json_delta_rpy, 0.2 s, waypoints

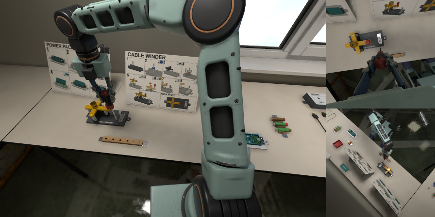R 422 337 1019, 0 0 -100, -8 -100 0, 30. Base. Camera -3 130 1428, 65 -4 -76, -6 -100 0

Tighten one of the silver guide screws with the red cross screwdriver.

{"arm": {"position": {"x": 33.6, "y": -8.1, "z": 27.0}, "rotation": {"roll": 0.1, "pitch": 0.5, "yaw": 7.0}, "grip": 0.01}}
